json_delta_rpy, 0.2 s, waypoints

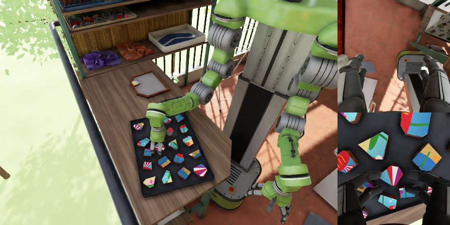R 488 -234 31, 0 0 -100, 85 53 0, 47, tips 18 -32 130, 18 31 131, -18 31 130, -18 -31 131. L 396 291 39, 0 0 -100, 0 -100 0, 126, tips 18 74 147, 18 -74 147, -18 -74 147, -18 74 147. Base. Camera 875 202 872, -51 -48 -72, -68 73 -1

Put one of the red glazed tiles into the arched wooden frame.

{"right": {"position": {"x": -0.6, "y": -0.3, "z": -5.1}, "thumb": {"thumb_x": 0.0, "thumb_y": 0.0, "thumb_z": -0.1}, "index": {"index_x": 0.0, "index_y": 0.2, "index_z": 0.0}, "middle": {"middle_x": 0.0, "middle_y": -0.3, "middle_z": 0.1}, "ring": {"ring_x": 0.0, "ring_y": -0.2, "ring_z": 0.0}}, "left": {"position": {"x": 0.1, "y": 0.0, "z": -0.1}, "rotation": {"roll": 0.0, "pitch": -0.1, "yaw": 0.0}}, "base": {"forward": -0.1, "left": -0.1, "turn_left": 0.0}}
